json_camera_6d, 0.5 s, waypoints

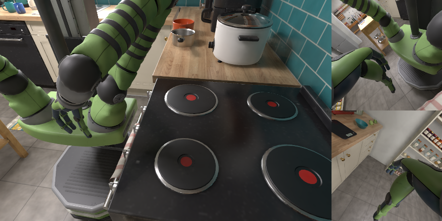R -499 127 144, 1 77 64, -15 64 -76, 118, tips 15 -28 141, 23 110 144, 6 110 144. L -267 63 552, 1 76 65, 93 24 -29, 51, tips 15 -8 146, 23 -74 144, 6 -73 144. Camera 1303, -1 -77 -64
{"right": {"position": [-0.499, 0.127, 0.144], "rotation": [0.988, 0.092, -0.120, -0.151, 0.637, -0.756], "gripper": 0.118, "thumb": [0.015, -0.028, 0.141], "index": [0.023, 0.110, 0.144], "middle": [0.006, 0.110, 0.144]}, "left": {"position": [-0.267, 0.063, 0.552], "rotation": [0.375, -0.600, 0.707, 0.927, 0.238, -0.290], "gripper": 0.051, "thumb": [0.015, -0.008, 0.146], "index": [0.023, -0.074, 0.144], "middle": [0.006, -0.073, 0.144]}}

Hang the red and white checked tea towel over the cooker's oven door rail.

{"done": true}
